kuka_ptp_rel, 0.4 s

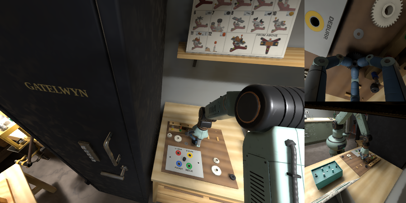R joints -3 38 101 -1 35 6, 502 26 885, 0 0 -100, 100 -4 0, 14, tips 0 -16 132, 12 7 133, -13 7 132. Torso joints 305. Base. Camera 53 227 1567, 74 15 -65, 20 -98 0

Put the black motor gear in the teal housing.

PTP_REL {A1 4.45, A2 -4.93, A3 0.94, A4 0.76, A5 3.98, A6 -5.05}
GRIP(0.0)
